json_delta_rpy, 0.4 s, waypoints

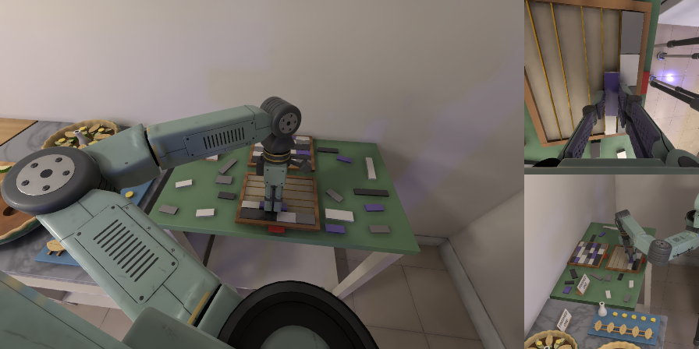R 542 119 840, -17 -5 -98, -95 -26 18, 21. Base. Head 22 48. Camera 229 29 1314, 62 25 -74, 37 -93 0

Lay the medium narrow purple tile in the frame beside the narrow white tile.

{"arm": {"position": {"x": 0.8, "y": 2.2, "z": -5.7}, "rotation": {"roll": 0.0, "pitch": 0.0, "yaw": -0.5}, "grip": 0.13}, "base": {"forward": -0.1, "left": 0.1, "turn_left": 0.0}}
